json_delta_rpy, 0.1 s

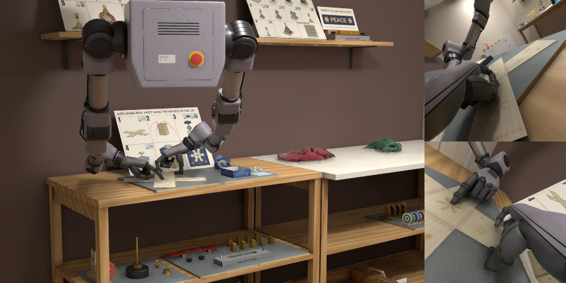R 586 -73 14, 4 21 -98, 17 96 21, 30, tips 16 15 108, 24 77 110, 5 43 75, -11 40 66, -27 38 59. L 490 25 -8, -4 -40 -91, 8 91 -40, 0, tips 32 -79 94, 26 -110 121, 5 -40 64, -11 -38 59, -27 -36 55. Base. Camera -1880 329 443, 97 -23 -12, -23 -97 0

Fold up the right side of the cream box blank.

{"right": {"position": {"x": -0.1, "y": 0.6, "z": 4.1}, "rotation": {"roll": 1.6, "pitch": -0.3, "yaw": 0.0}, "grip": 0.30}}
